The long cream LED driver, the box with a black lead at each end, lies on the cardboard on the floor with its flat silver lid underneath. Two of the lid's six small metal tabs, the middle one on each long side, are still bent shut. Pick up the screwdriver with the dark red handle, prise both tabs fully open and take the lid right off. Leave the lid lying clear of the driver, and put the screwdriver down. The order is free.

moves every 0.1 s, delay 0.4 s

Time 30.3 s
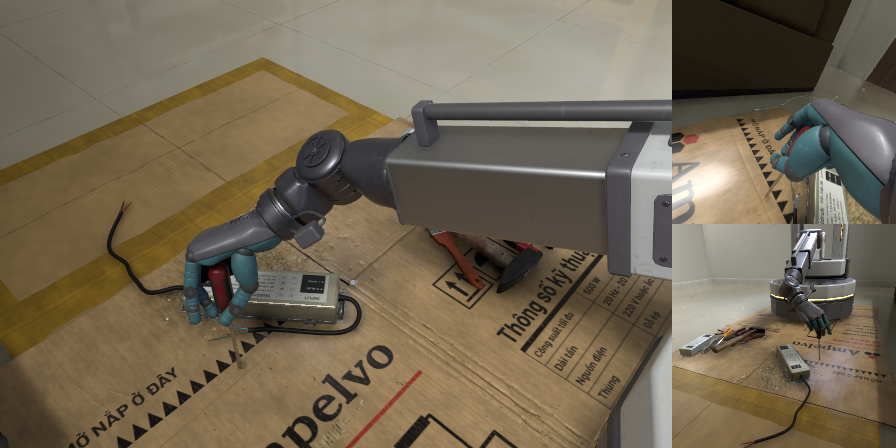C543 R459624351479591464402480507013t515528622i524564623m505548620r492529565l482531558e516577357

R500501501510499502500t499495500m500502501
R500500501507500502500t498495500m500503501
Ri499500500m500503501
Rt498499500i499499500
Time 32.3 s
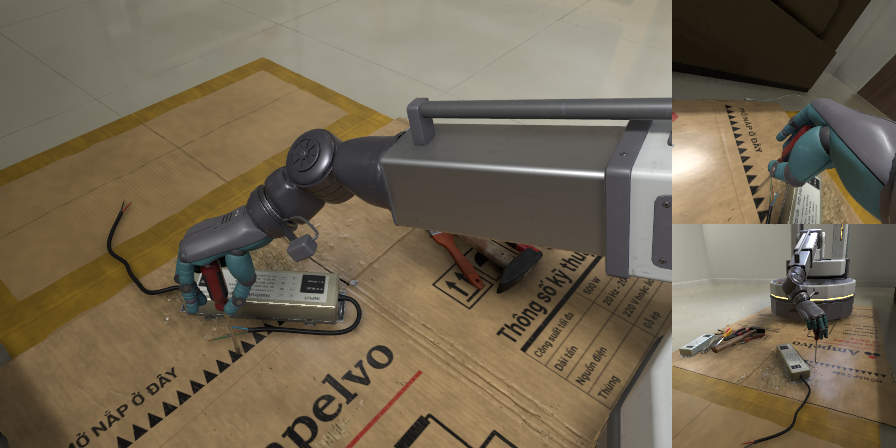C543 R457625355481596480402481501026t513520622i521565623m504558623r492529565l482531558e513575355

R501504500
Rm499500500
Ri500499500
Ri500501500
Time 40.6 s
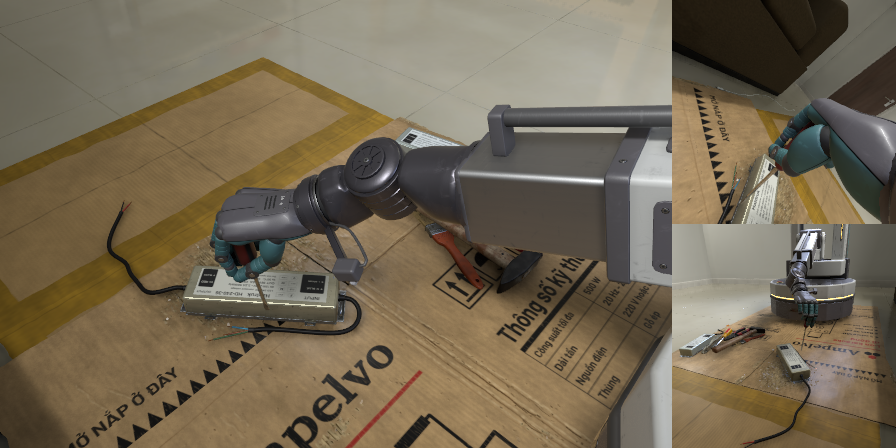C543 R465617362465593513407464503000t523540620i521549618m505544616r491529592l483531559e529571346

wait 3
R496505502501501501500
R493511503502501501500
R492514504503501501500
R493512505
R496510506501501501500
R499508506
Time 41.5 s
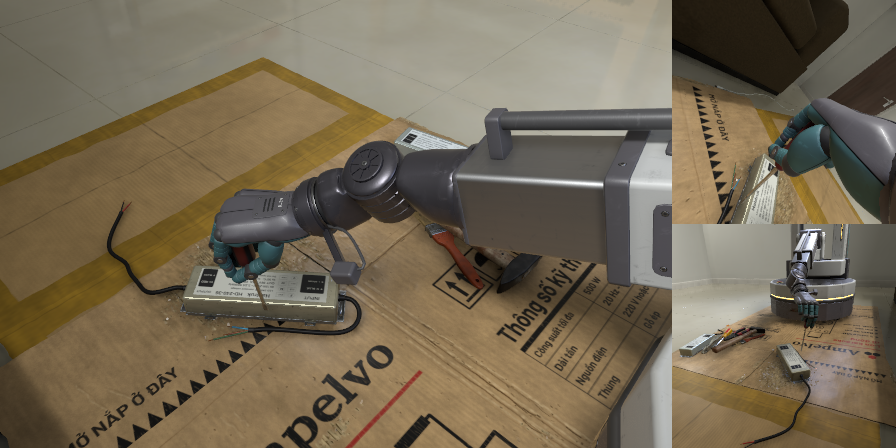C543 R464619363464592514407463503000t523540620i521549618m505544616r491529592l483531559e527574346

R501508504
R501508502
R500507500
R500507500
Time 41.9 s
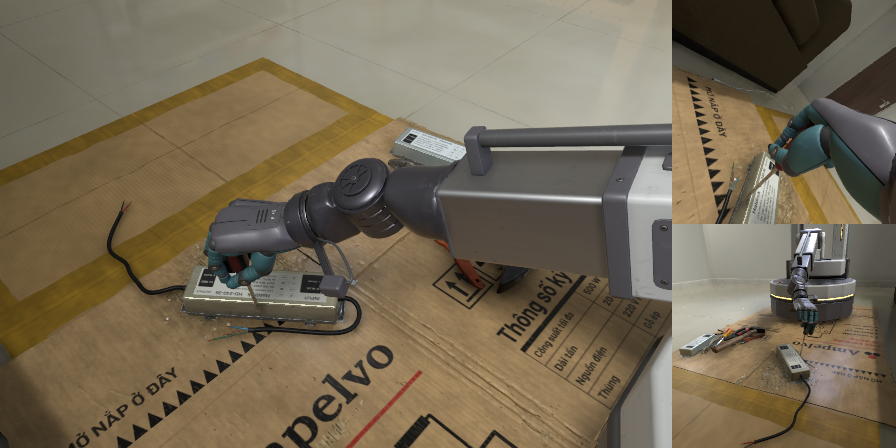C543 R462623365463592516407462504000t523540620i521549618m505544616r491529592l483531559e526578347

hold
hold
hold
R499505504498503500500
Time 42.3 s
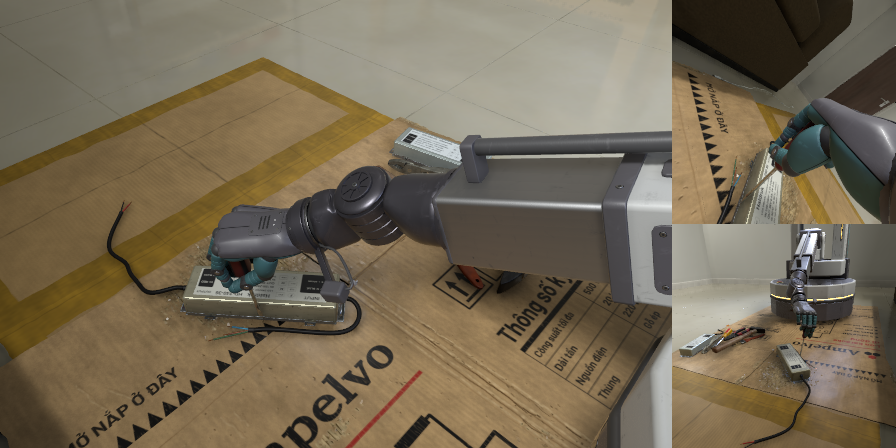C543 R462626365463591516408462503000t524540620i521549618m505544616r491529592l483531559e525580347

R498506507497507500500
R497507509496509500500
R497508509495510500500
R497509508496513499500
R496510507497515499500
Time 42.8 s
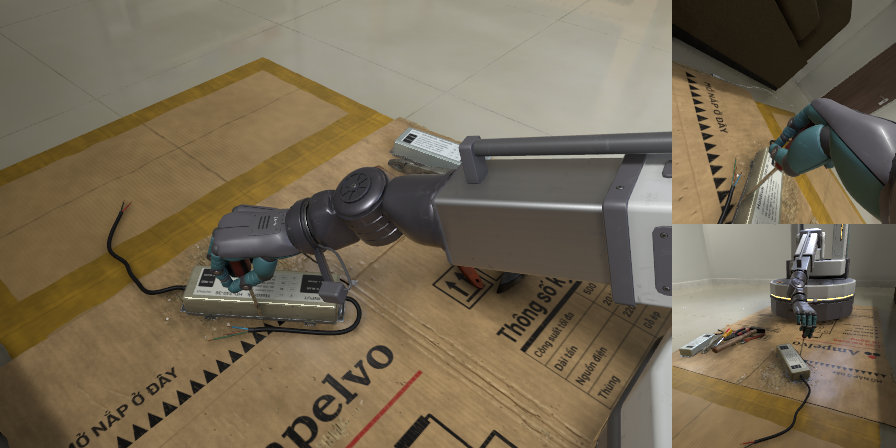C543 R462626366464592516408462508000t524540620i521549618m505544615r491529592l483531559e525580347

R495510505498515500500
R495509504499514500500
R496510503499513500500
R496510503498512500500
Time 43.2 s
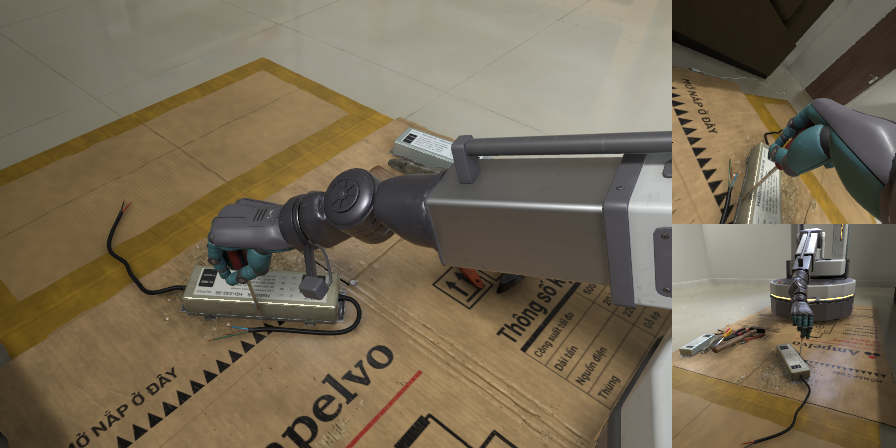C543 R461626370469593517410465527000t524540620i521549618m505543615r491530593l483531559e522579345

R497510504498513500500r500499499
R497510505498514500500r500499498
R499510507498517501500r500498497
R500509507497519501500r501498496
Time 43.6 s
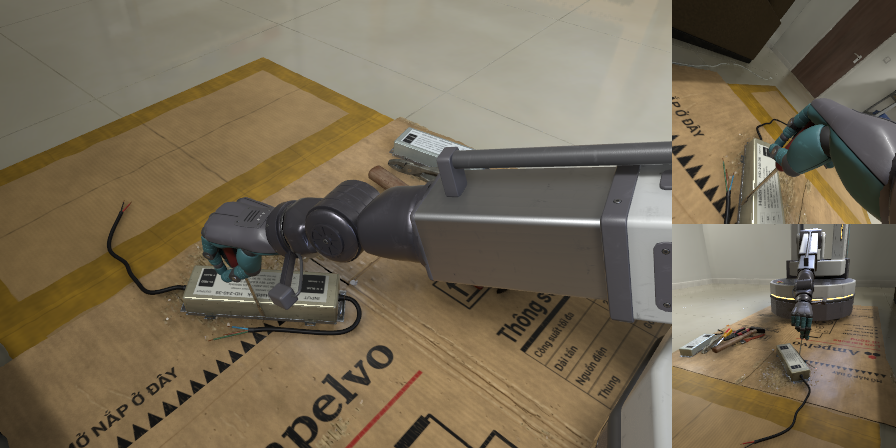C543 R460626371473594522416466543000t524540620i521549618m505542615r491530593l483531559e518579340

R501509508497520502500r502497496
R501509509498521502500r503497496
R501509509498520502500
R501510508497519502500
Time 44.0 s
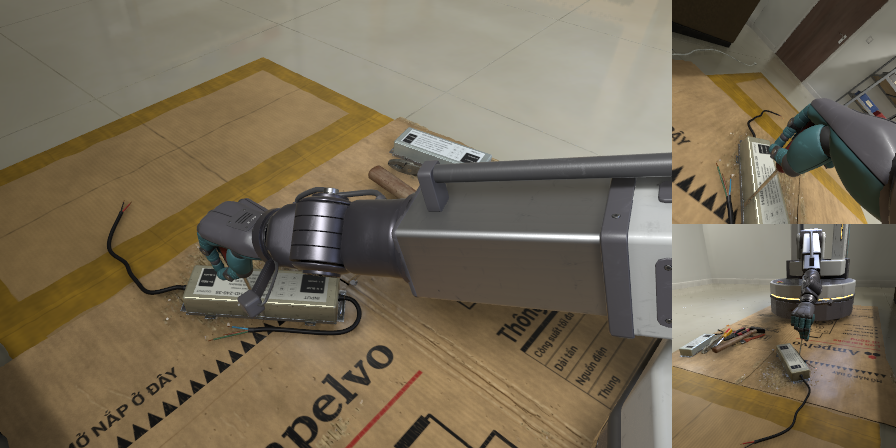C543 R459626372479594527428466560000t524540620i521549618m505541614r490530592l483531559e513579335

R502510507497515502500
R502510506498511502500r499499500
Rr498498500
Rr497498500
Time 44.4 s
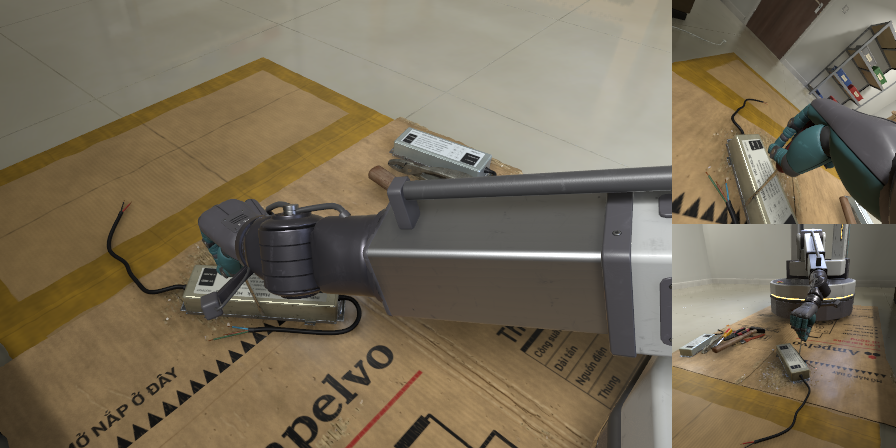C543 R459626375486594531446466577000t525539620i521549618m505541614r492530592l483531559e506579331

hold
Rr500499499
R502509504r503500499
R503507502499499502500
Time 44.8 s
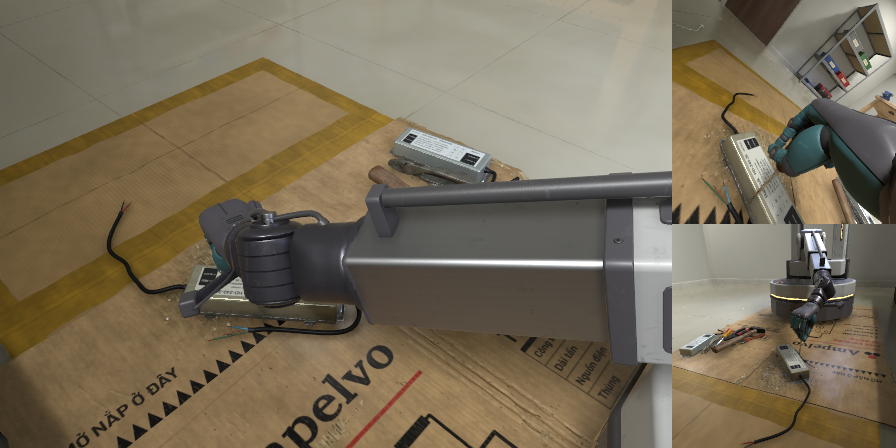C543 R459626375488594532453466582000t525539620i521548618m505541614r490529592l483531559e503580330

R504504500500497503500
R505502498502495504500r500502501
R505499497502495504500r500503501
R505497496502495504500
R504495495503495504500r500503502
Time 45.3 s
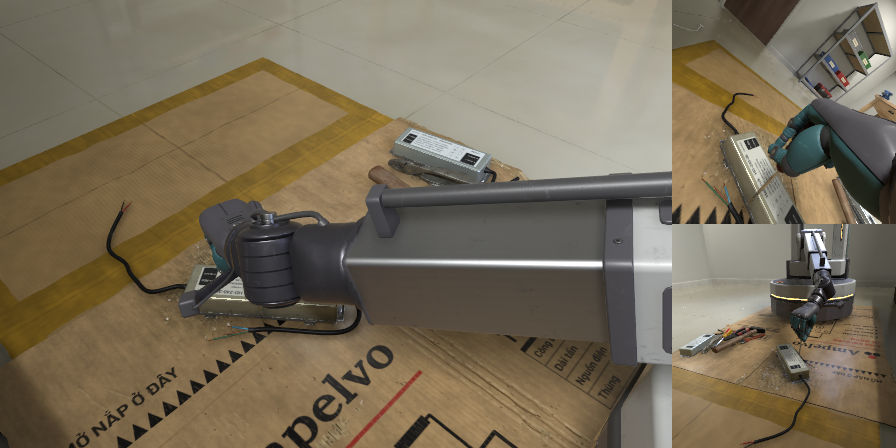C543 R460626375487594533453465581000t525539620i521548618m505541614r491528591l483531559e505580329

R504494494504495503500
R503494494504495503500r500502503
R503496495504495504500
R503498495504495504500
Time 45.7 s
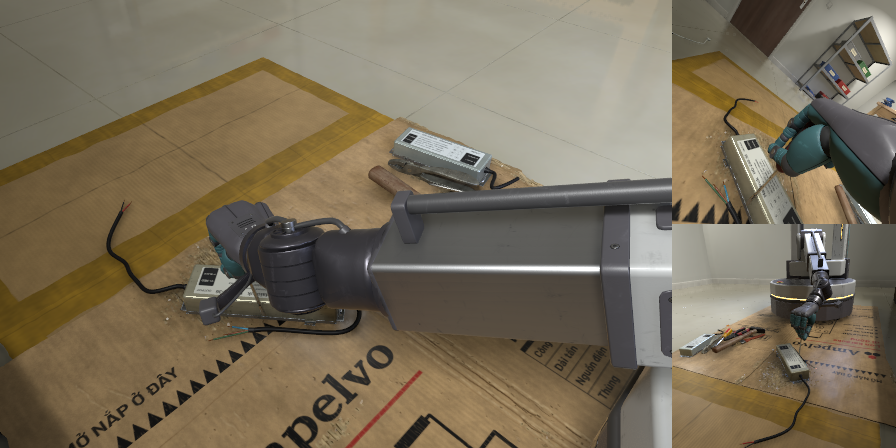C543 R461625374480592535449460576000t525540620i521549618m505542614r491529591l483531559e511581328

hold
hold
R500501500500499500500
hold
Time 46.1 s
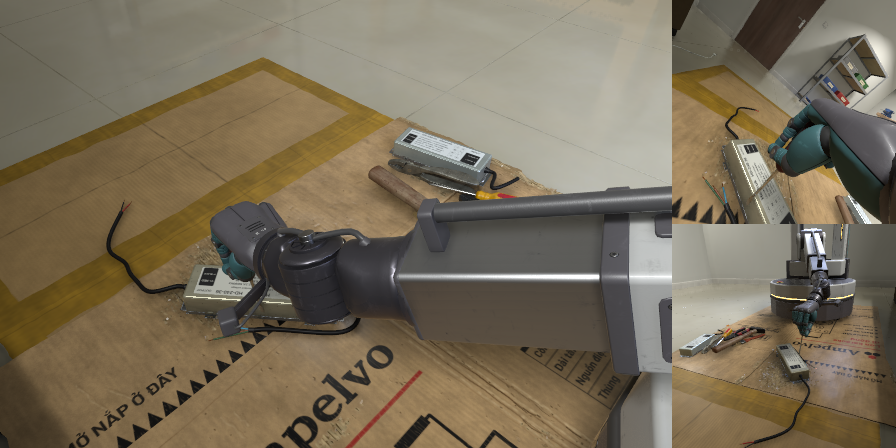C543 R462623371473588539446453570000t525540620i521549618m505542614r491530592l483531559e516582326

hold
R501500499501498502500
R502501498502496503500
R502504498
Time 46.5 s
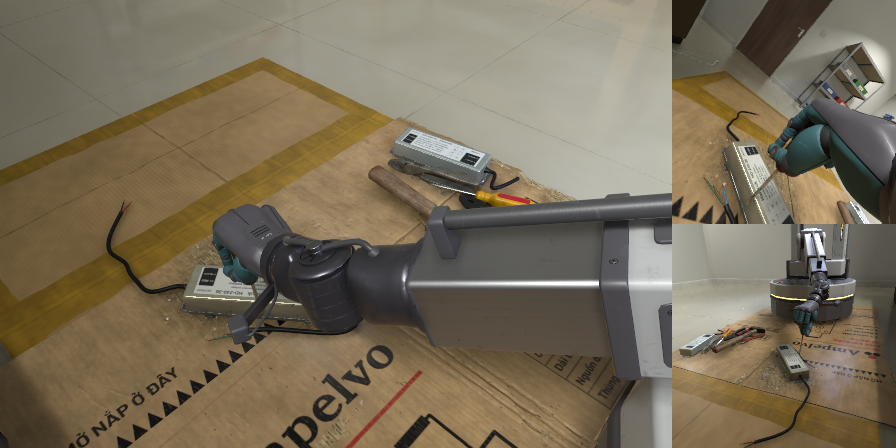C543 R463623371471587539445451568000t525540620i521549618m505542614r491530592l483531559e517582326

R501508499500498501500
R500509500
R500508500500500500500
R500506500
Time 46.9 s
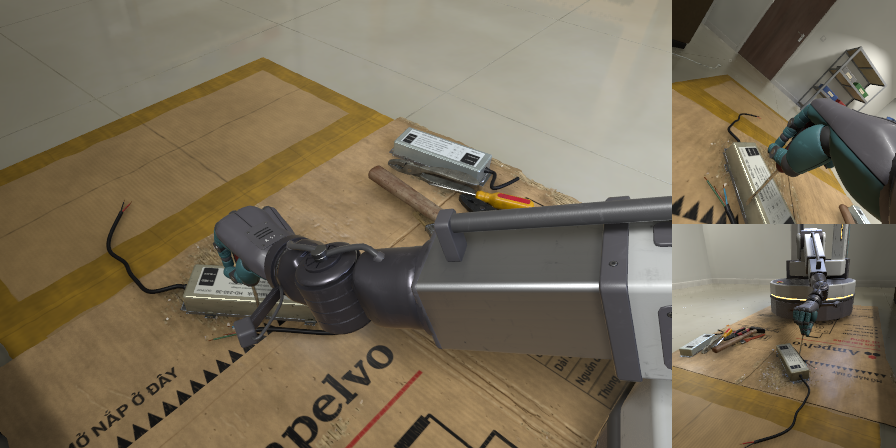C543 R463623370467586540444448565000t525540620i521549618m505542614r491529592l483531559e519584326

hold
hold
R500507505498501501500
R500509508495503501500
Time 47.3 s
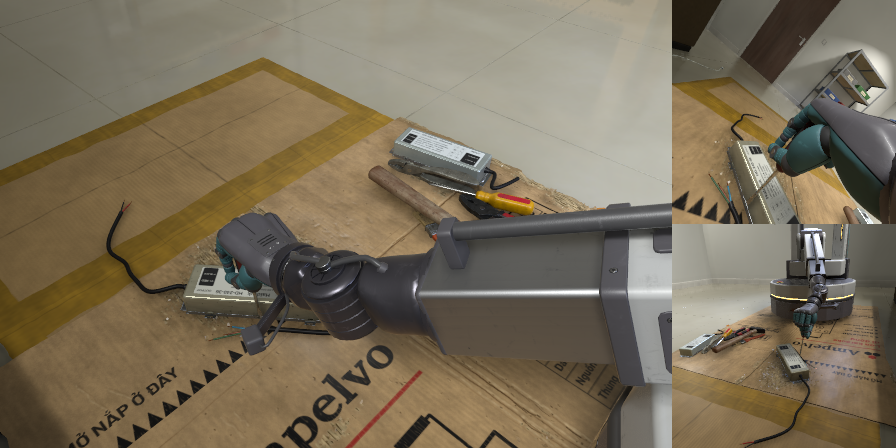C543 R463625370467586540443448564000t525540620i521549618m505542614r491529592l483531559e519586326

R500510509494506501500
R500511509494508502500
R500511509494511502500
R500512510493514502500
